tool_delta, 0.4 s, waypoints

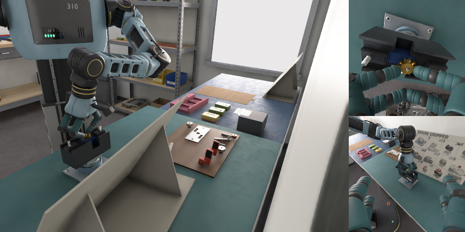R -513 108 508, 85 48 21, 21 6 -98, 112, tips 19 -66 131, 19 66 131, -19 66 131, -19 -66 131. L -263 346 583, -22 97 3, -28 -3 -96, 15, tips 19 16 110, 19 -15 109, -19 -6 107, -19 6 106. Base. Camera 460, 2 42 91, 100 -4 0

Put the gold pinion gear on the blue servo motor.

R500500500500500500500 L502499510500500500485t500494497i500508495m500504497r500497498 B500500500
